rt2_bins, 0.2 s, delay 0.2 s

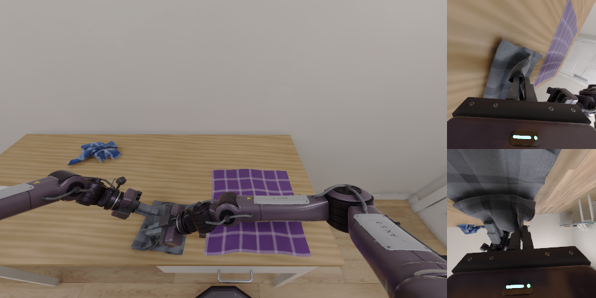R 333 235 904, 0 87 -50, -100 0 0, 4. L 405 260 876, -2 -75 -66, 17 -66 74, 10. Base. Head 0 45. Camera 137 3 1479, 70 0 -71, 0 -100 0

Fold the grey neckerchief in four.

0 128 127 126 128 128 128 245 128 127 130 134 125 123 238 128 128 128 128 128
